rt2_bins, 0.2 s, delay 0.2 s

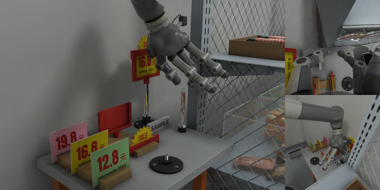R 568 -265 160, -18 -47 -86, -97 25 7, 31, tips 0 -29 176, 30 125 157, 0 26 178, -30 125 157. Base. Camera 167 504 363, 55 -78 -28, -82 -58 0

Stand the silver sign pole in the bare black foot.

0 129 128 114 128 128 128 231 128 130 128 128 129 127 128 127 128 128 129 127 128 128 128
